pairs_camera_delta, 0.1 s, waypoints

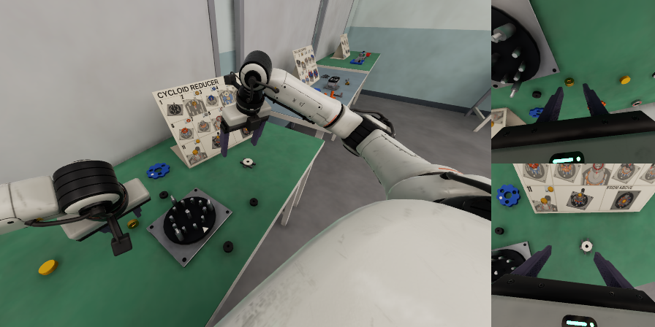R -21 -58 561, -16 53 83, 85 -35 39, 108. L -321 150 434, -40 46 79, -66 46 -60, 50. Base. Camera 464, 0 -74 -67

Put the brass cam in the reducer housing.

R: position x=+0 y=+0 z=+0 | L: position x=+0 y=+2 z=+2 rotation rx=+0.0 ry=-0.3 rz=-0.4 | base forward=+0 left=+0 turn_left=+0.0
